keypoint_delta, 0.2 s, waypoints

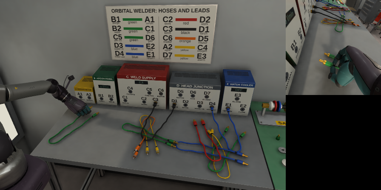R -348 744 1044, 24 91 33, 81 0 -59, 0, tips 18 35 106, 19 56 108, 7 44 67, -10 41 59, -21 40 54. Base. Camera 761, -3 53 85, 100 5 0

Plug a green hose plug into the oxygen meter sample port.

R500498501501501499501501499t500502499i500498499m500500501r500499499l500500500 B500500500
